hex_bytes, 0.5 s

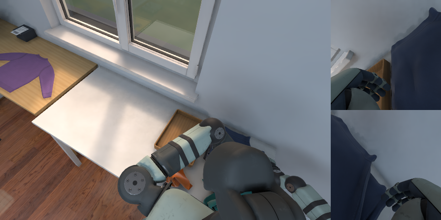R 558 927 351, 7 99 11, 45 -13 88, 48, tips 13 9 105, 18 70 105, 3 69 105, -11 70 102. L 344 925 405, -1 100 9, 0 9 -100, 48, tips 12 -9 105, 18 -70 105, 3 -70 105, -10 -70 102. Base. Camera 1028, 5 80 60, 100 -7 0

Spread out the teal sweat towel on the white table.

8037C87DF7F780180065E8008008008008008008008008008008008007E88327DB80880380066B8008008008008008008008008008008008002B6702828
